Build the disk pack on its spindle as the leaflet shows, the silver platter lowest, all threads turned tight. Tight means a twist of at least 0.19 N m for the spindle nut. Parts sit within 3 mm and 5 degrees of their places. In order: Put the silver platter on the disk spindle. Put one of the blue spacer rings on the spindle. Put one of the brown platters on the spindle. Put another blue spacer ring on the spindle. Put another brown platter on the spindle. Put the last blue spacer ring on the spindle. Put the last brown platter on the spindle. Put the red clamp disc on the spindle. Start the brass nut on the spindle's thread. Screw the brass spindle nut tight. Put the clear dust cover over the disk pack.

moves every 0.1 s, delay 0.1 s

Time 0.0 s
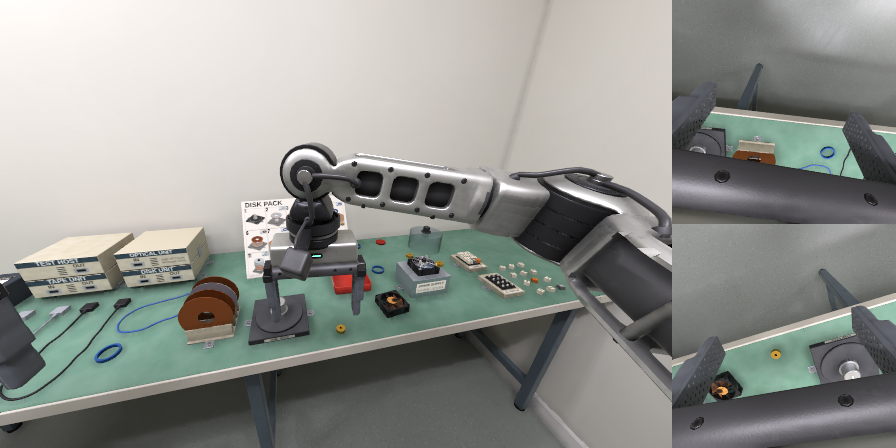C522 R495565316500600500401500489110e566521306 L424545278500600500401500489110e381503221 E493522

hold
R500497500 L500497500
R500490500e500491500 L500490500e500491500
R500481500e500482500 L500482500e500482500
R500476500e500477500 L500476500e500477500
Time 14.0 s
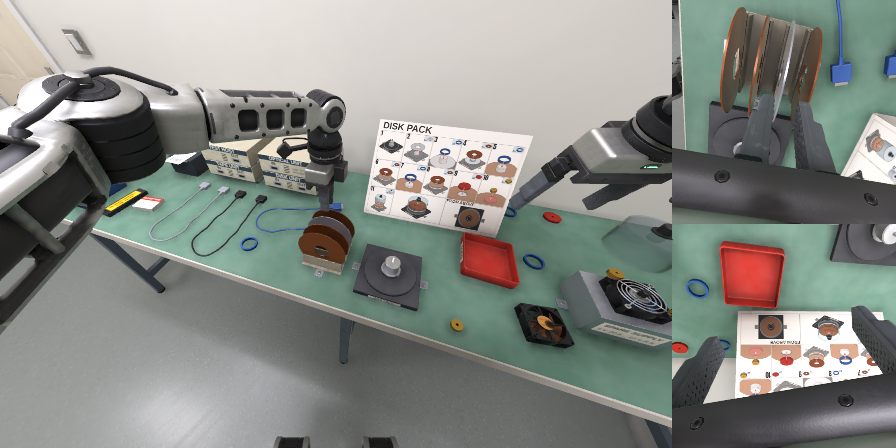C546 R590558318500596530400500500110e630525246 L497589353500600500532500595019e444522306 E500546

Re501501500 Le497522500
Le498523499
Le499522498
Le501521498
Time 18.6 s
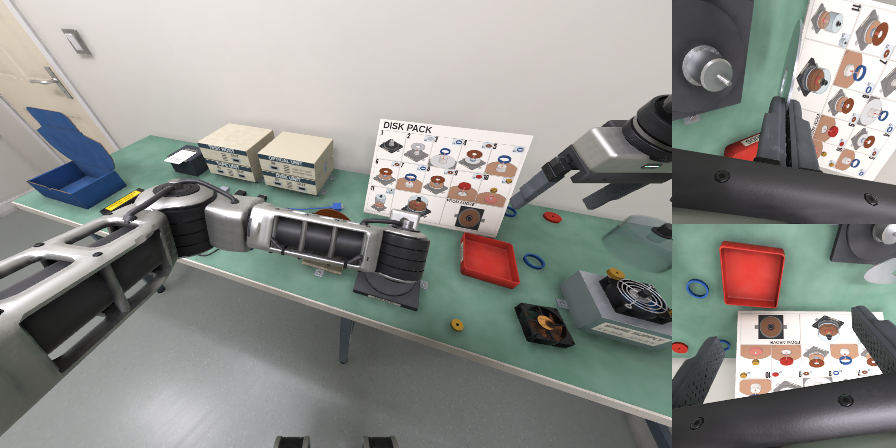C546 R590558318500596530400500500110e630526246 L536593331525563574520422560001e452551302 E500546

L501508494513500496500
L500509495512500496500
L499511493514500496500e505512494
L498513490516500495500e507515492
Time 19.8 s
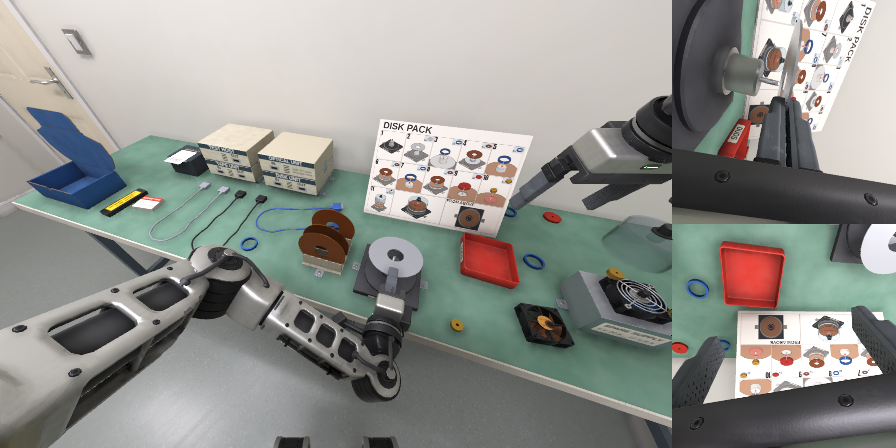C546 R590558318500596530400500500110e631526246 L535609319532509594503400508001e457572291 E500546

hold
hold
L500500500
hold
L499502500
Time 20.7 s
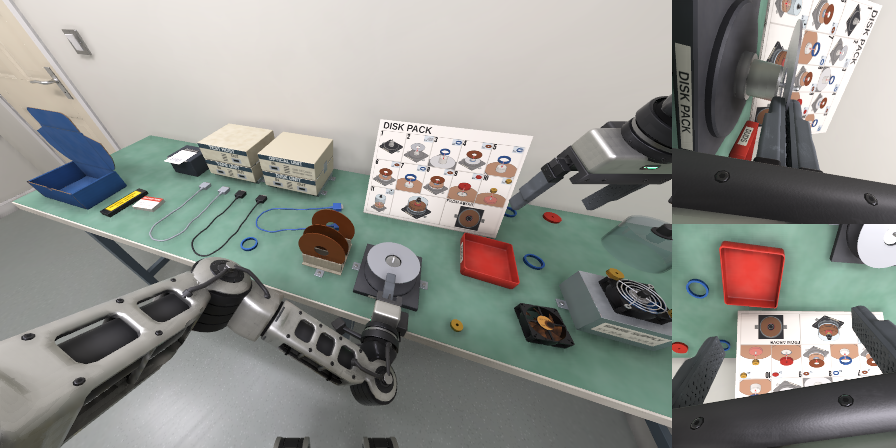C546 R590558318500596530400500500110e631526246 L535614319532509594503400508001e457575289 E500546

L501505500
L500506499
L500506499
L500506499
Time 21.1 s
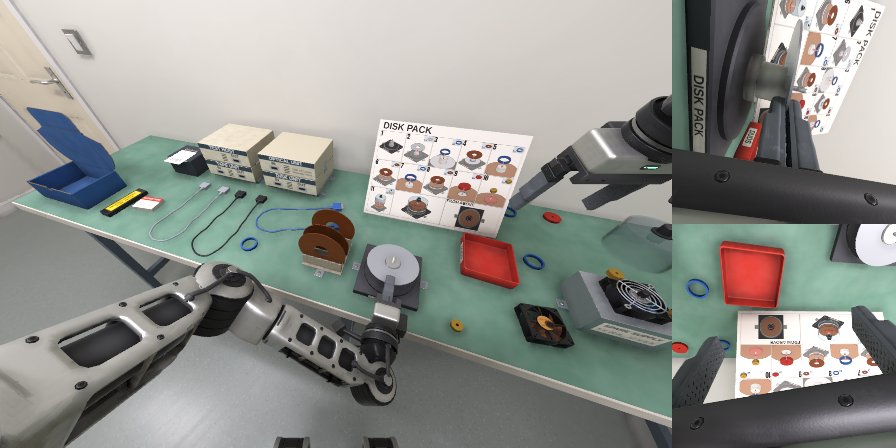C546 R590558318500596530400500500110e631526246 L535616319532509594503400508001e458576288 E500546

L500506499
L500506499
L500505499
L500505499
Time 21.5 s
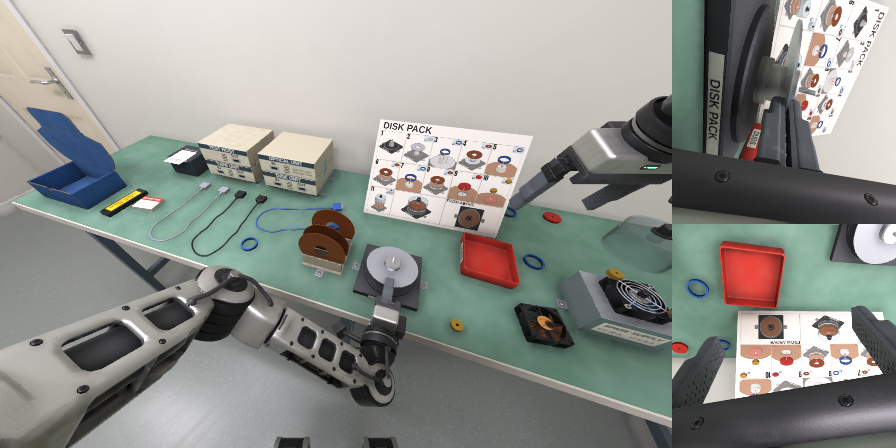C546 R590558318500596530400500500110e630526246 L535619319532508595503400508001e458577286 E500546

L500506499
L500506499e497507495
L500505499e495508494
L500504499e496505496
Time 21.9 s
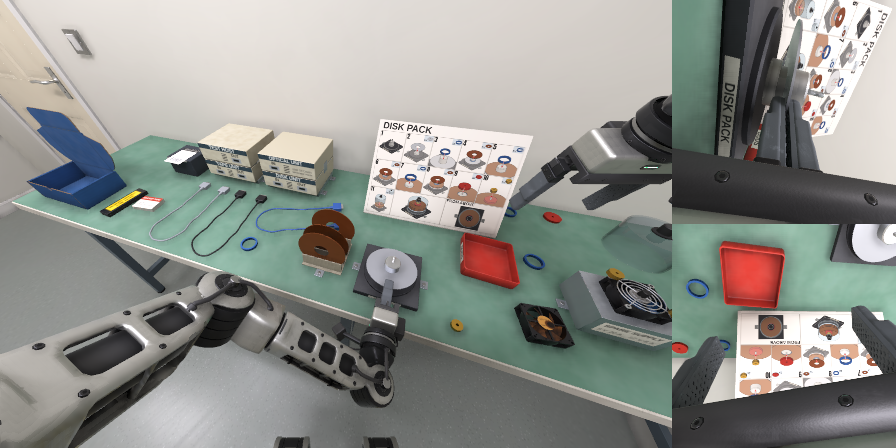C546 R590558318500596530400500500110e631526246 L535621319532508595503400508001e458579285 E500546

hold
hold
hold
R513509506500506500500 L500500499500501500510
R526518512500512500500 L500500498500501500507
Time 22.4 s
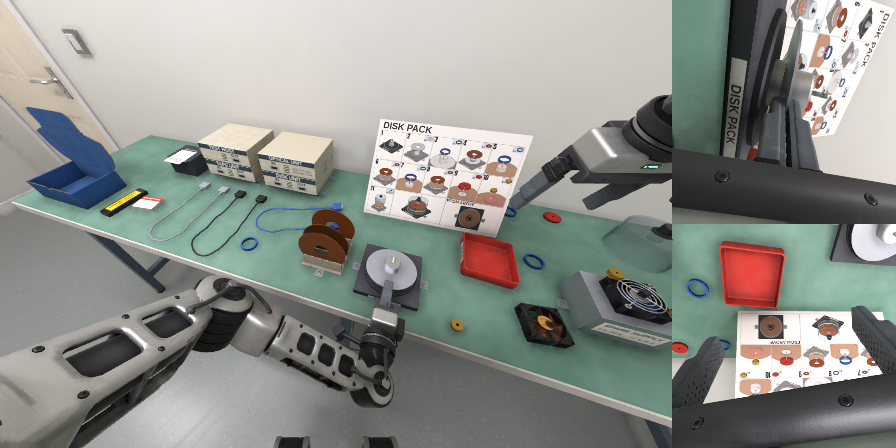C546 R590558318500596530400500500110e630526246 L535622319532508594503400508001e458580284 E500546

R537525516499516501500 L497499491500500500500
R541527518499517501464 L494495484
R543528519499518500500 L494483484
R543529519500519500500 L496469489
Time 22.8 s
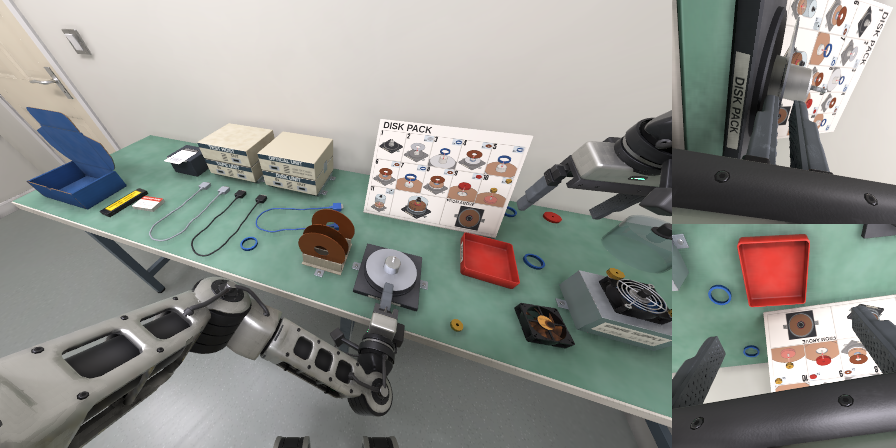C546 R604568324505596528402499521108e631527245 L534621315532509594503400508012e456581284 E500546

R543529520500519500500 L498458494498500500500e492485515
R543529520500519500500 L498454496496499500500e493482517
R541527519499518500500e496501516 L499461498495499500500e495485513
R537525517499517500500 L498471500494499499500e494488509
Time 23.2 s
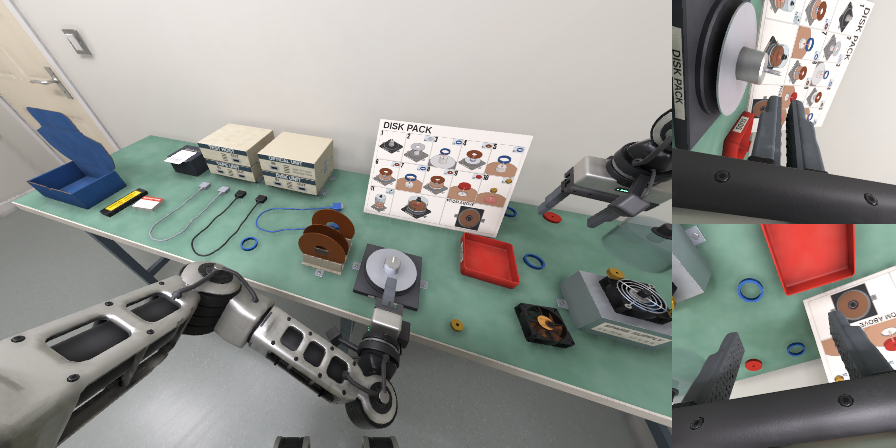C546 R622580333512596525412499547074e630529248 L532605312532512594503401512007e453576289 E500546

R530520514500514500500 L492473504490499499500
R524519510500512500500 L485471507486499499500
R522524510500513500500 L474471511483499500500
R522533511500516500500 L464475515482499500500
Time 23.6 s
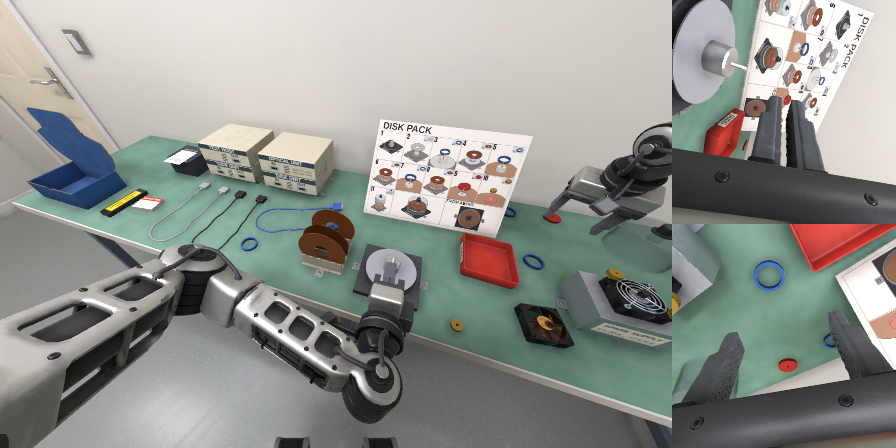C546 R636590338516597520424499565074e628530255 L529593313531526592502404526007e447570293 E500546

R518541509500518500500 L457481518481498499500e449479505
R513546505500519500500 L453485519481498499500e445476500
R507550502499518500500 L451485519481499499500e442473494
R503549500499517500500 L450486517481499499500e442471488
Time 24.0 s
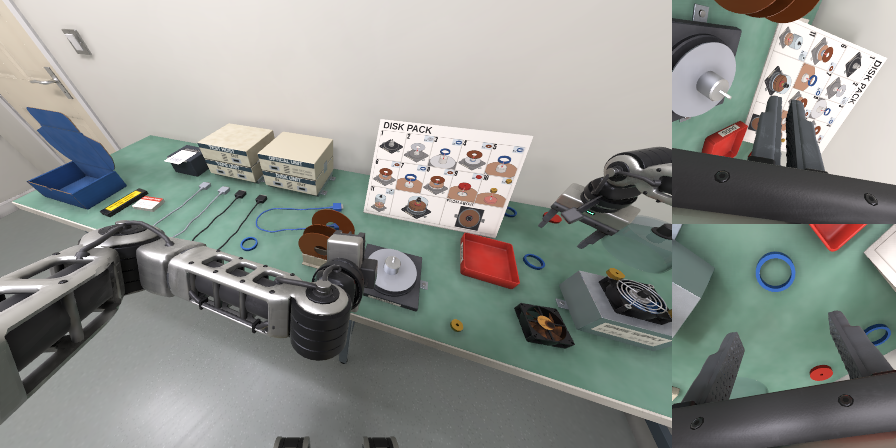C546 R643606342520597515443499582074e624535264 L512584320530550582501414552007e426561295 E500546

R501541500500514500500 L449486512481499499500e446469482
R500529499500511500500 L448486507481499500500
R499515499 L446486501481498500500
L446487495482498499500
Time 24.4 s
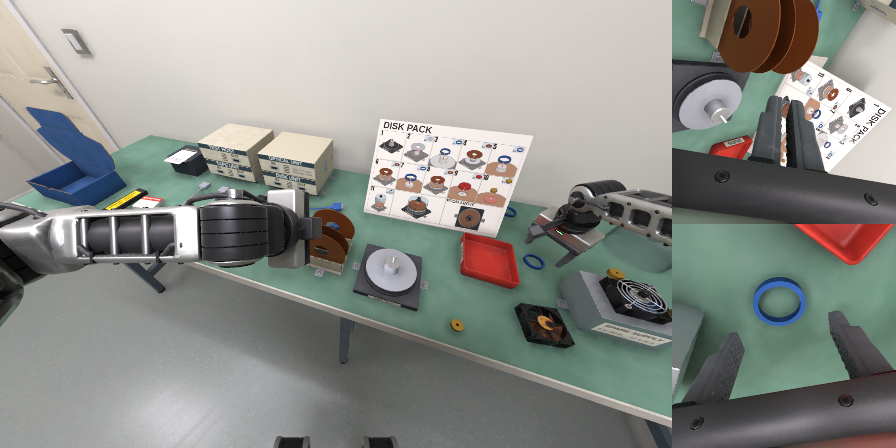C546 R644624341522597509461500592074e619543271 L490577325529570566499432573007e402548288 E500546

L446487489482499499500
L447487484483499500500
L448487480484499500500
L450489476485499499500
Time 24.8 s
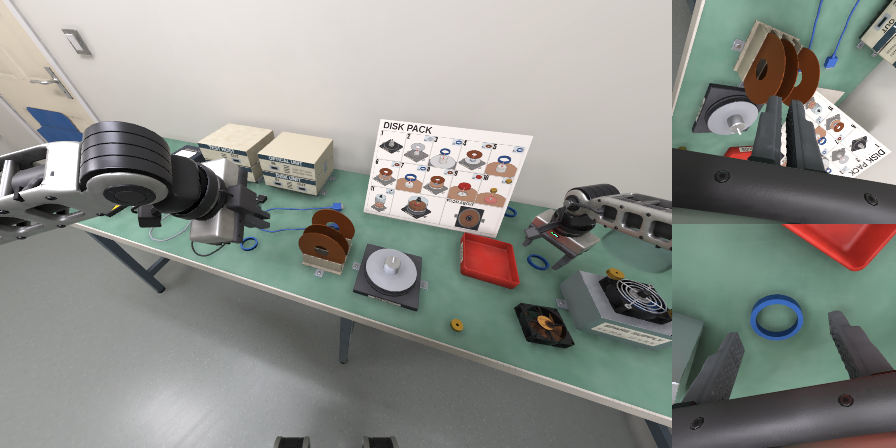C546 R644625341523597509463500593074e618543271 L467571322529584547497452588007e384538272 E500546

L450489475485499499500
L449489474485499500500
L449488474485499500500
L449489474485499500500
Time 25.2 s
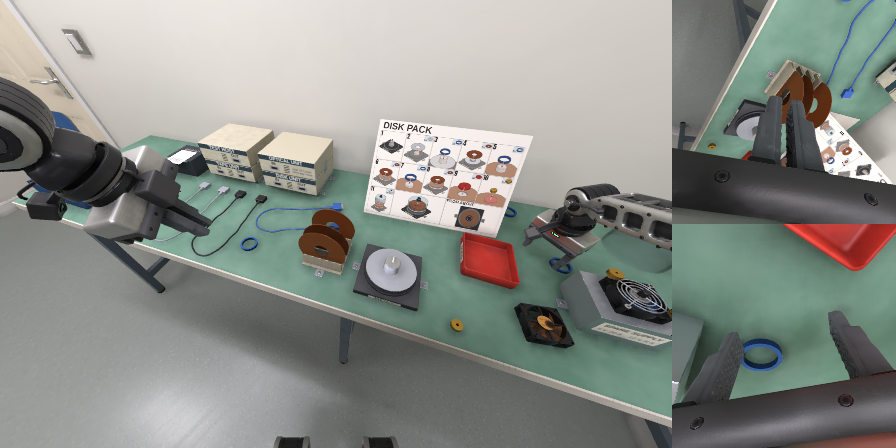C546 R644625341523597509462500593074e619543271 L445565312529591529495471596007e375531251 E500546

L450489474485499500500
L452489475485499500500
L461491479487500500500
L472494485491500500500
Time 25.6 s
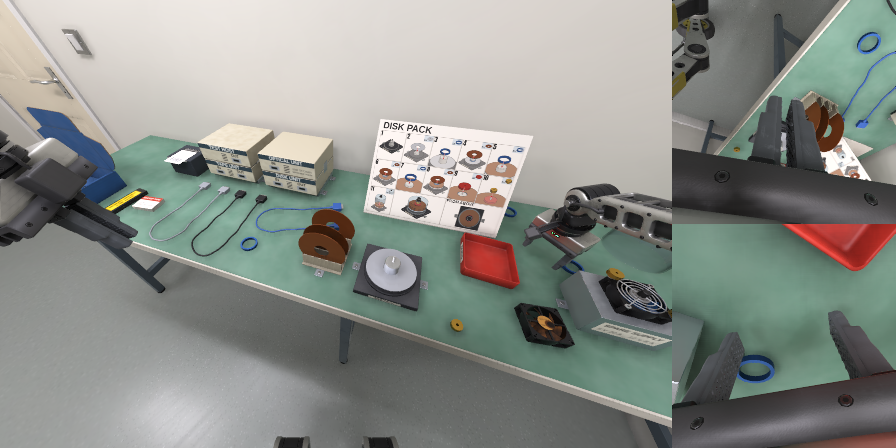C546 R644625341523597509462500593074e619543271 L425560301530595510493491599007e372527236 E500546

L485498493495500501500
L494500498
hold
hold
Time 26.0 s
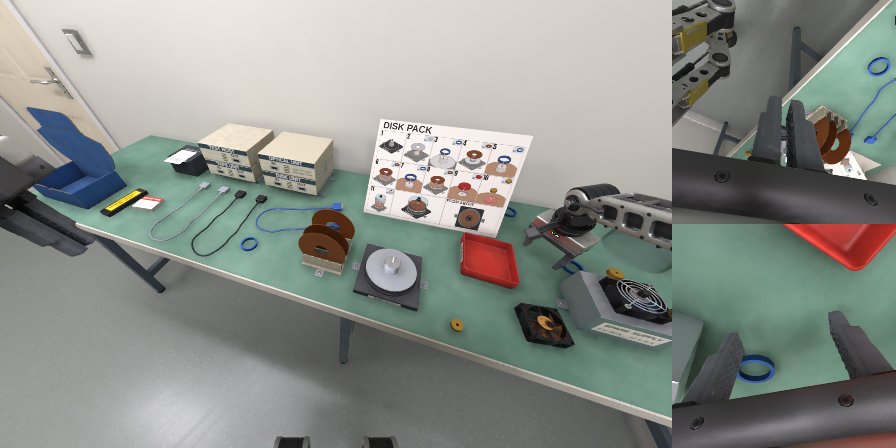C546 R644625341523597509462500593074e619543271 L417558297530595502494500600007e372526233 E500546

R516500498
R531500495
R542500492
R544499492
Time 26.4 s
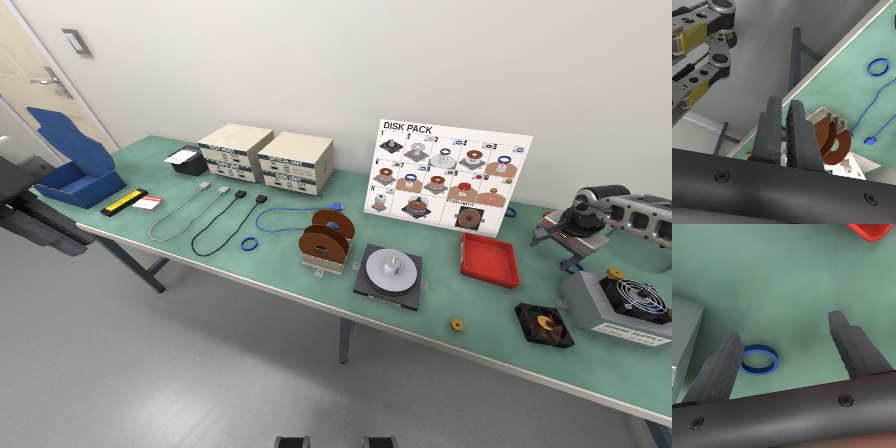C546 R651625340523597509463500593074e618544272 L417558297530596502494500600007e372526233 E500546

R536499493
R525500496501500499500 L500500500
R518500497
R510500497e478510521
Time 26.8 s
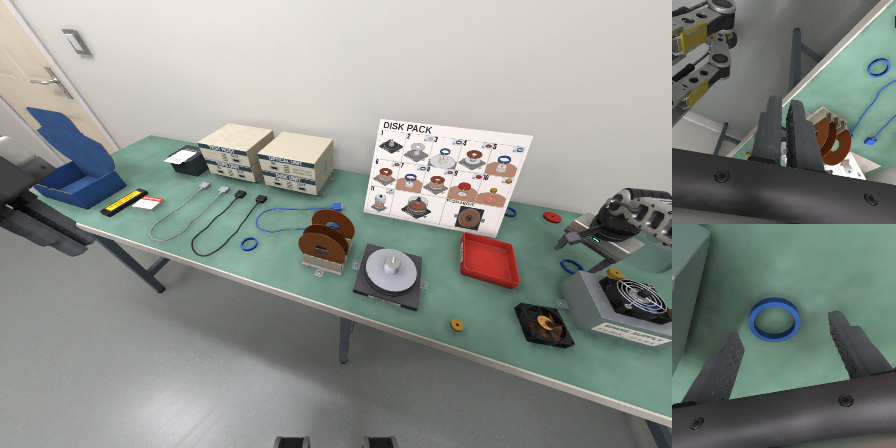C546 R665624338522597510462500593074e613548277 L417558297529596502494500600007e372526233 E500546

Re485506514
R500502499499501500500
hold
R501499500
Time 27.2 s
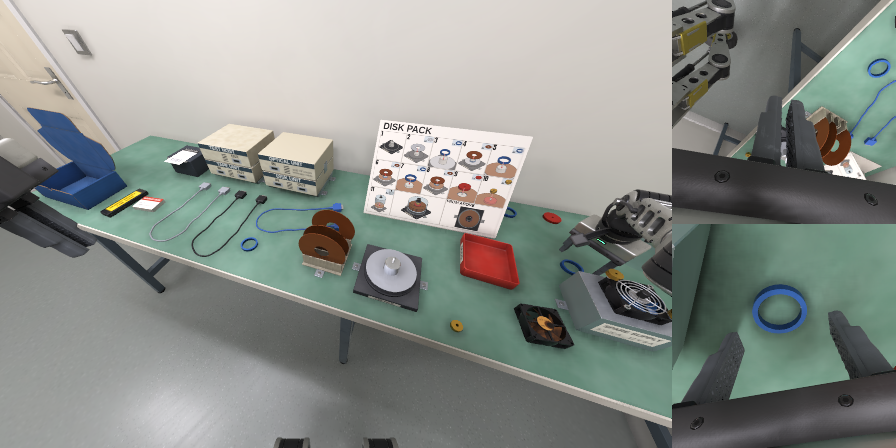C546 R668625337523597509463500593074e607550282 L417559297529596502494500600007e372526233 E500546

hold
R500500499
R501500498500501500500 B500500501
R501500498 L500500499 B501500502
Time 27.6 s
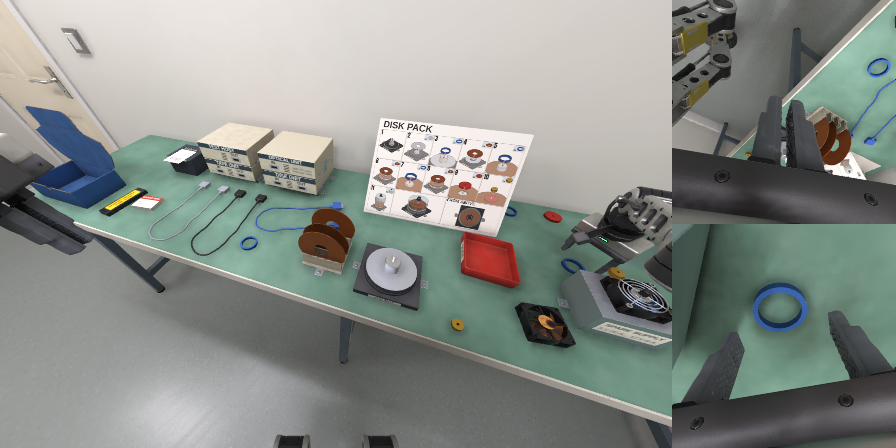C546 R668624337523597509463500593074e608550282 L417558297530596502494500600007e372526233 E500546

R501500497e511499491 L499500498500499500500 B501500503
R501500496e515500485 B502500503
R502500494e515499486 L499500499 B502500504
R503500494500501500500e511498488 L499500499 B503500505
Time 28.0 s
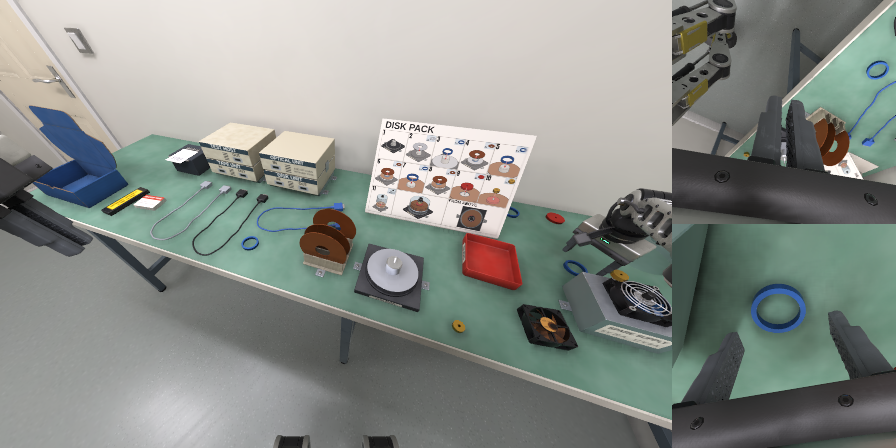C546 R669624335523597509464500593074e611550278 L417558296530596502493500600007e372526232 E500546

R503500493 B503500506
R503500492 L499500499 B503500506
R504500490500501500500 L499500499 B503500507
R505500489 B504500507
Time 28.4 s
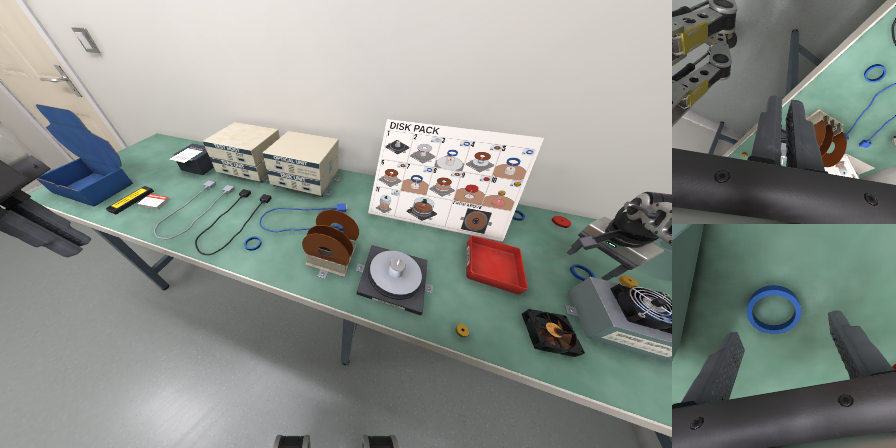C546 R670624333523597508465500594074e616549273 L416558296529596502493500600007e372526231 E500546

R505500489500501500500 L499500499500499500500 B504500508
R505500488500502501500 B504500508
R505500487 B504500508
R506500486500502500500 B505500508
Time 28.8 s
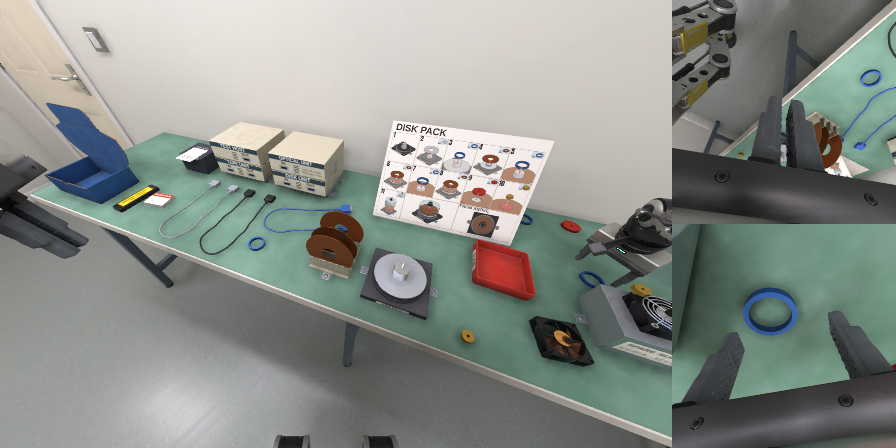C546 R672624328523597508467500594074e620548268 L416558296529596503492500600007e372526231 E500546

R506500486 B505500508
R506500486500501500500 B504500508
R506500486500501500500 B504500508
R506500486500502500500 B504500508
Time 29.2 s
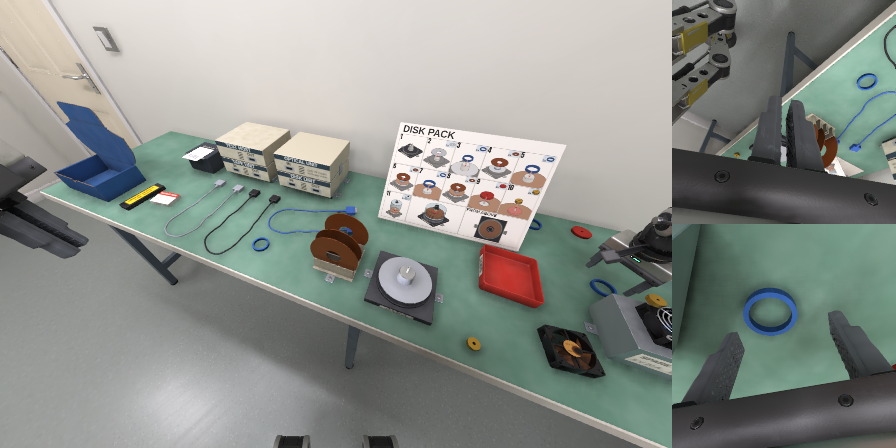C546 R674624322523597507469500595074e623546262 L416558296529596503492500600007e372526231 E500546

R505500487500502500500 B504500508
R505500488500502500500 B504500508
R505500487 B504500507
R505500488500501500500 B503500506
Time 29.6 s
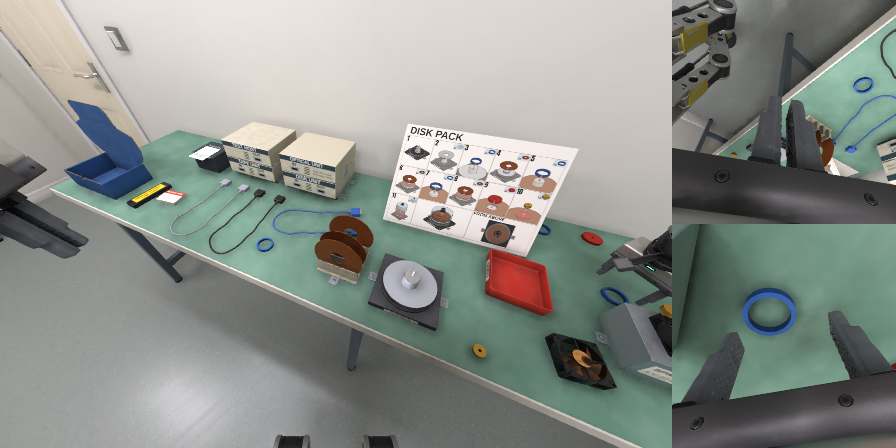C546 R677624316523597507471500596074e625545257 L416558296529596503492500600007e372526231 E500546

R505500488500501500500 L501500501 B503500505
R504500489500502500500 L501500501 B502500505
R503500491 L501500501500501500500 B502500504
R503500493 B502500504
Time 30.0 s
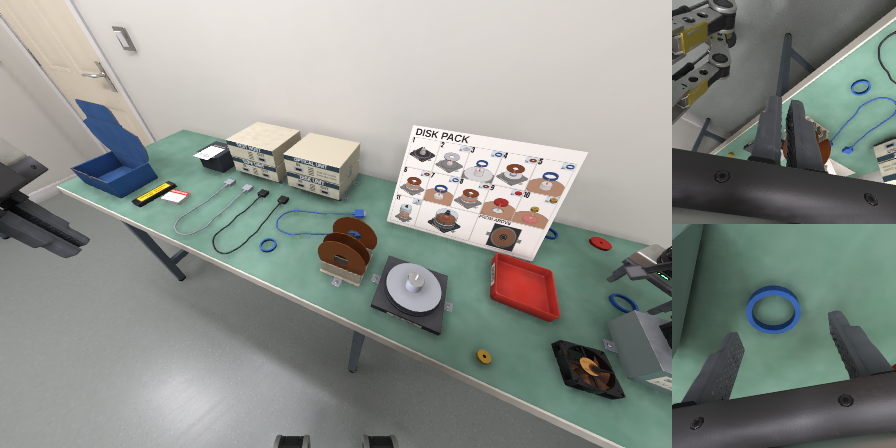C546 R679624311524597506473500596074e627544253 L416558296529596503492500600007e372526231 E500546

R503500493500501500500 L501500501
R502500495 B501500502
R502500495 L501500501
L501500501
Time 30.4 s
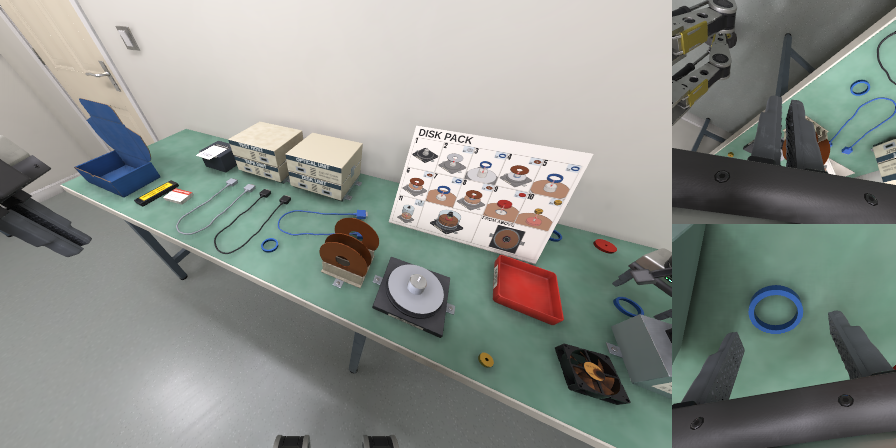C546 R680624308524597506474500597074e628543251 L416558296530596502493500600007e372526232 E500546

R501500498
R501500498 L501500501500501500500
hold
hold
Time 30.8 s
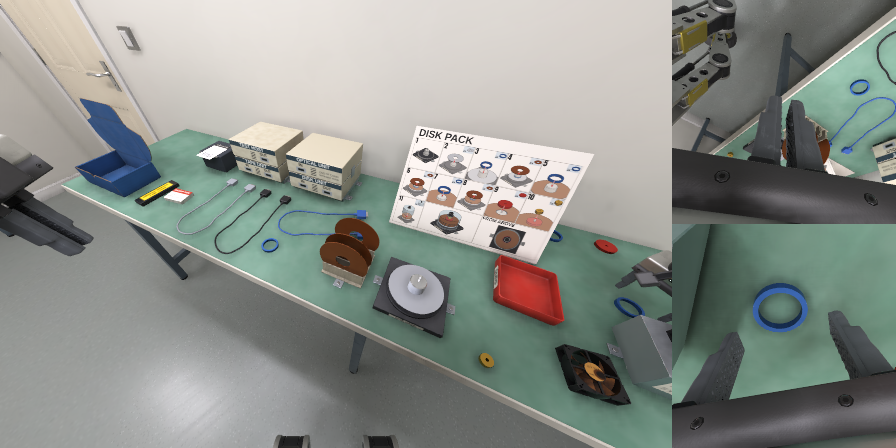C546 R680624307524597506474500597074e628542250 L417558297530596502493500600007e372526233 E500546

R500500501
hold
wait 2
R500507500
R500515499
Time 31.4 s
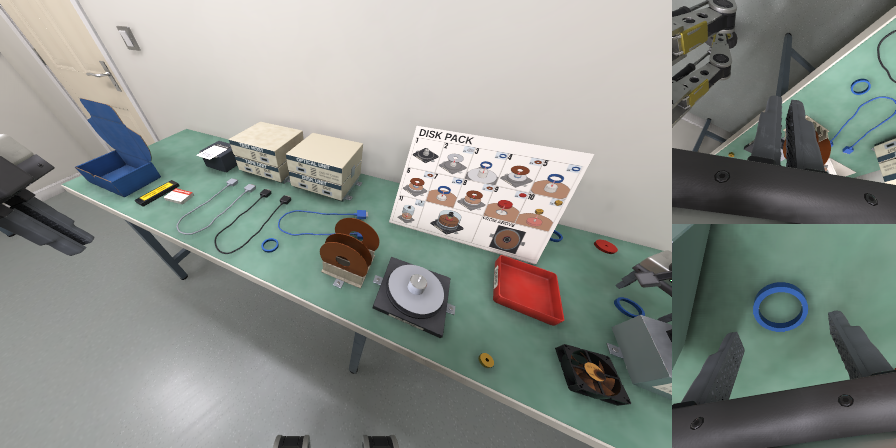C546 R680624307524597506474500597074e628542250 L417558297530596502494500600007e372526233 E500546

R500517499
R500514499
R500508500
hold
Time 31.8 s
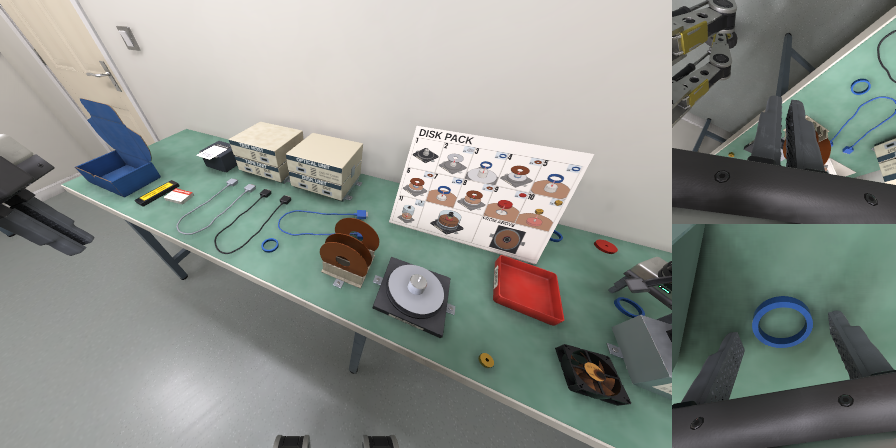C546 R680630307524597506474500597074e627546252 L417558297530596502494500600007e372526233 E500546

hold
R500500500500500500460
R500500500500500500460
R500500500500500500460
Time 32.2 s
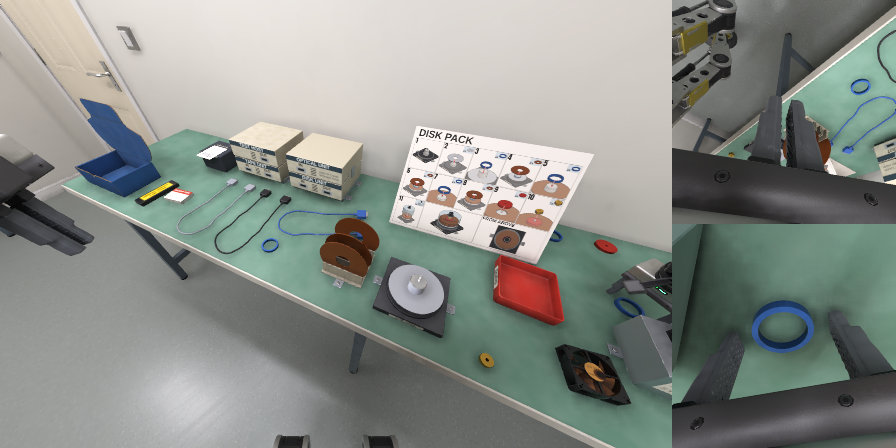C546 R680631307524597506474500597072e627546253 L417558297530596502494500600007e372526233 E500546

R500500500500500500460
R500500500500500500490
R500500500500500500490
R500500500500500500490
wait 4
R495485500
R486471501500499500500
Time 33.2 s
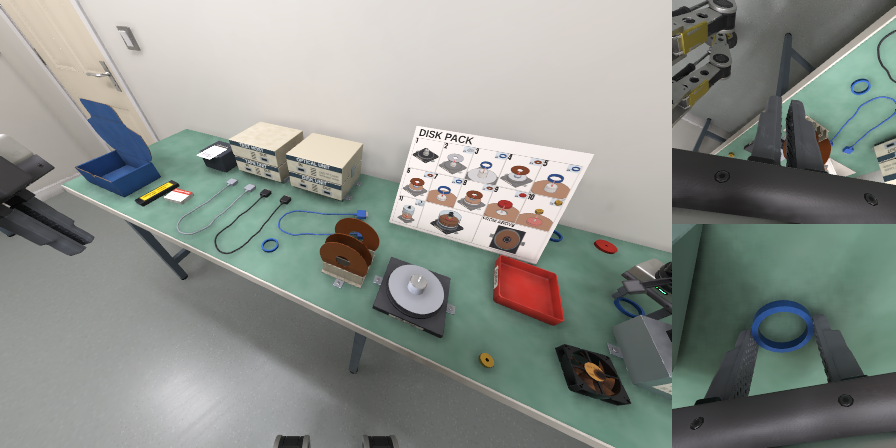C546 R680630307524597506474500597049e626546253 L417558297530596502494500600007e372526233 E500546

R470472501500498500500
R453483503500498500500
R445489504500497500500
R443491505500497501500
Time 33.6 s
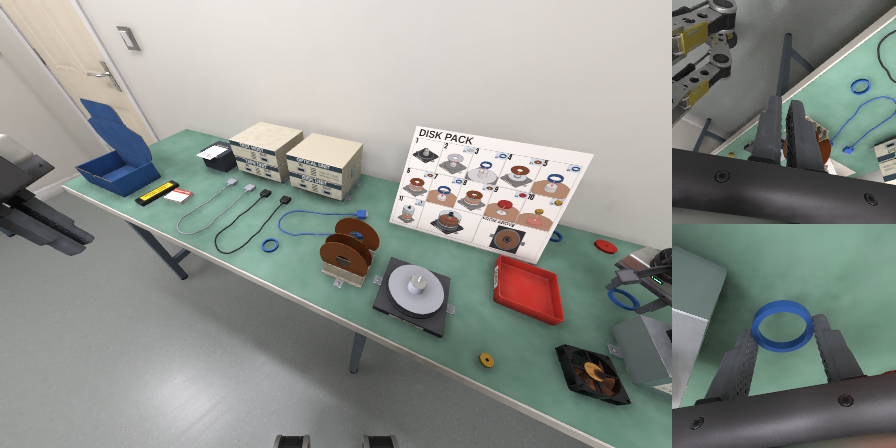C546 R665620308524597507472500596049e630537243 L417558297530596502494500600007e372526233 E500546

R442491505500497501500
R442492505500497501500
R443492504500497500500
R443492504500497500500
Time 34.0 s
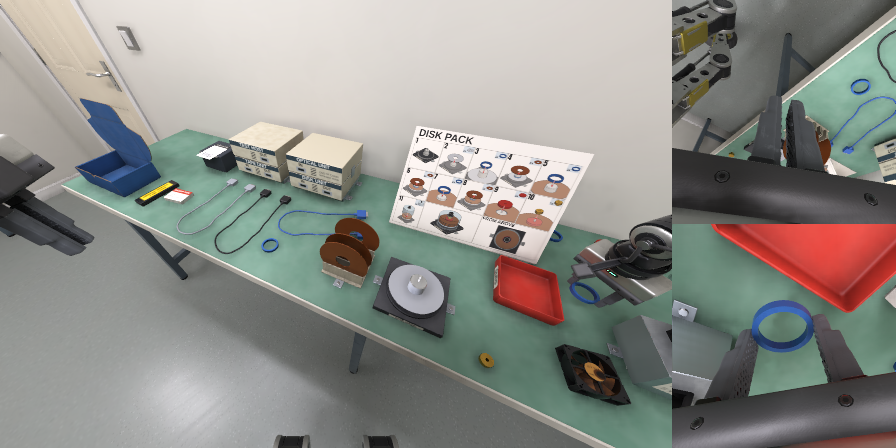C546 R641616310524597508468500595049e631534239 L417558297530596502494500600007e372526233 E500546

R443492505500497501500
R443492505500497501500
R443492504
R443492504499498500500
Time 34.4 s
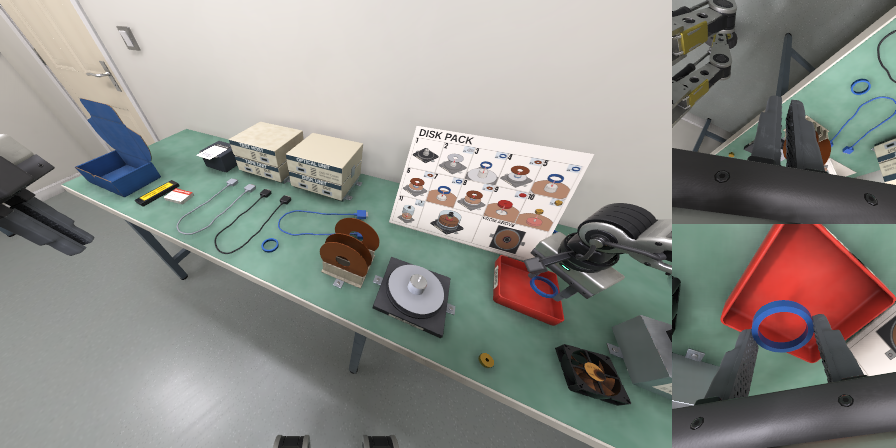C546 R617613312523597509464500593049e631536243 L417558297530596502494500600007e372526233 E500546

R443492504499497500500e493512525
R443492505500497500500
R443491505500497500500
R443492504500497500500
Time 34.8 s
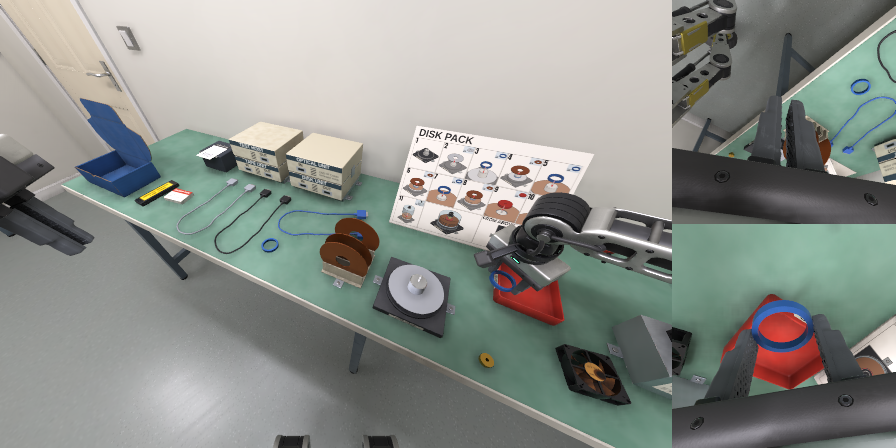C546 R593609314523597510460500592049e627541253 L417558297529596502494500600007e372526233 E500546

R444492504500497500500
R444492504500497501500
R443491504500497501500
R445493504500497500500
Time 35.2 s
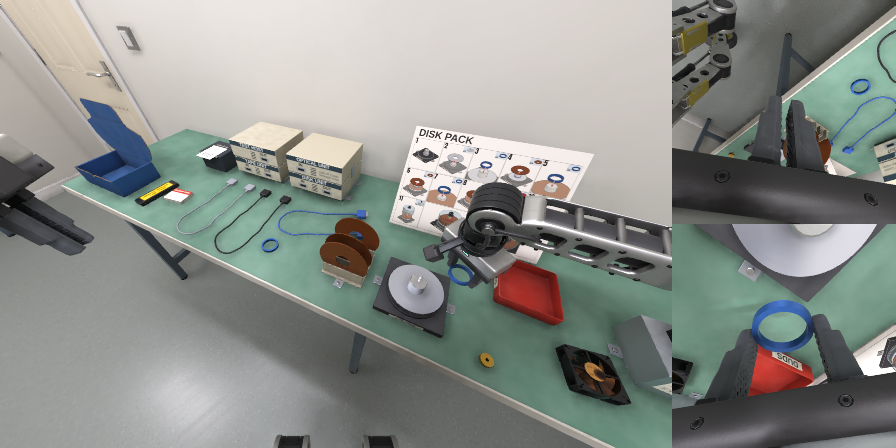C546 R569606315522597511456500590049e619549268 L417558297529596502494500600007e372526233 E500546

R457502503500498500500
R471511502
R486519501500499500500
R495521500
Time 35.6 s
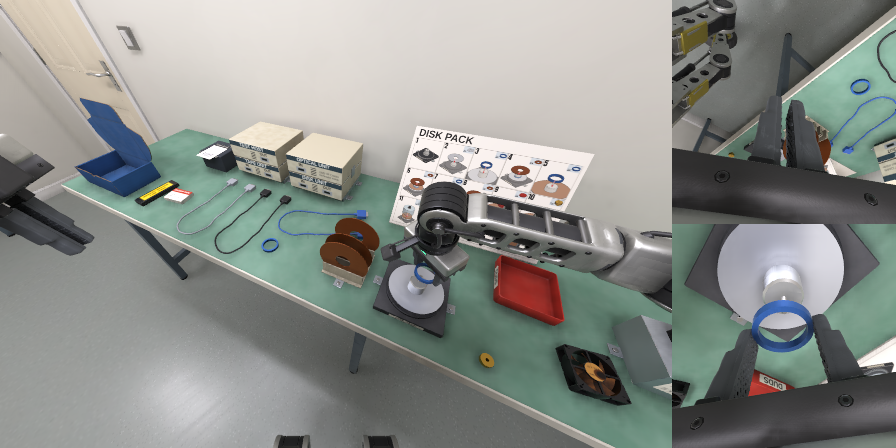C546 R552607317522597512454500589049e607555281 L417558297530596502494500600007e372526233 E500546

R500514500
hold
hold
hold
R500501501
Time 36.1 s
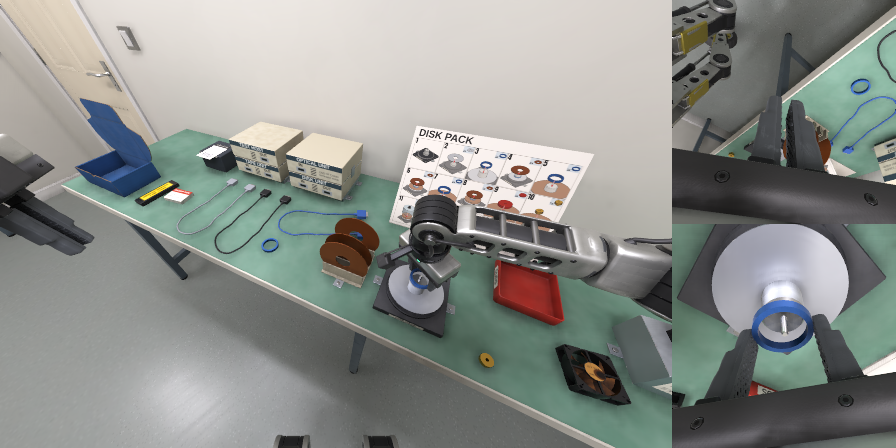C546 R552612317522597512453500589049e605557281 L417558297530596502494500600007e372526233 E500546

R499503501
R499505501
R500506500
R500506500
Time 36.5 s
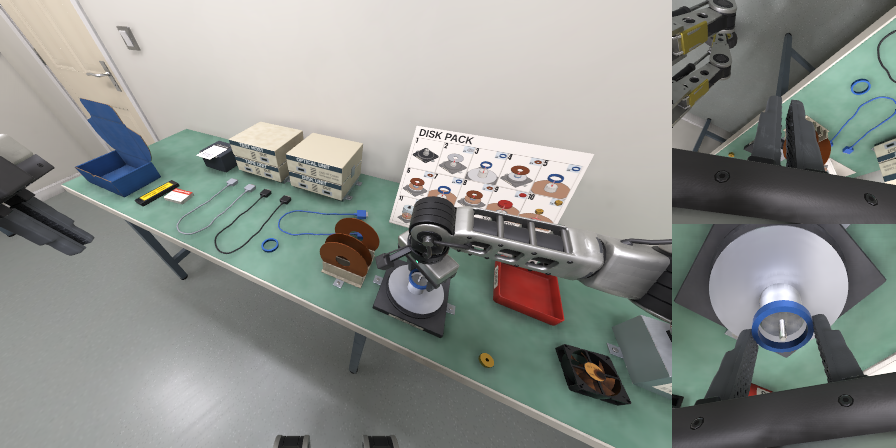C546 R552614317522597512453500589049e605557281 L417558297530596502494500600007e372526233 E500546

R500506500
R500505500
R500506500
R500506500
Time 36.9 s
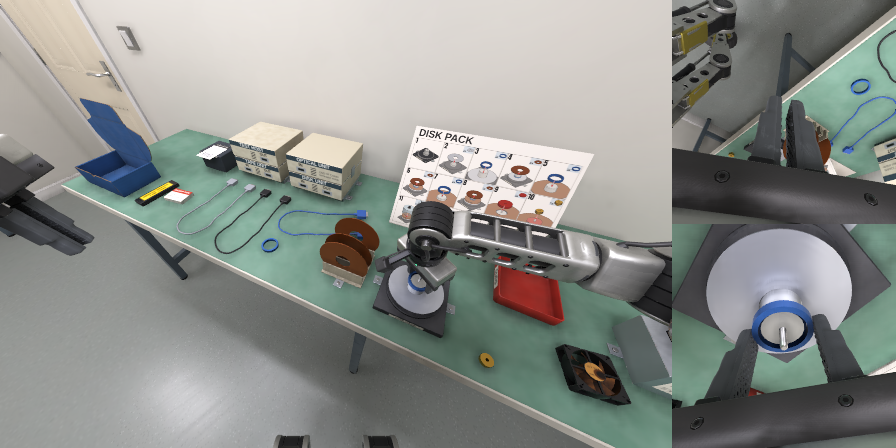C546 R552616317522597512454500589049e605558280 L417558297530596502494500600007e372526233 E500546

R500506500
R500505500
R500506500
R500506500
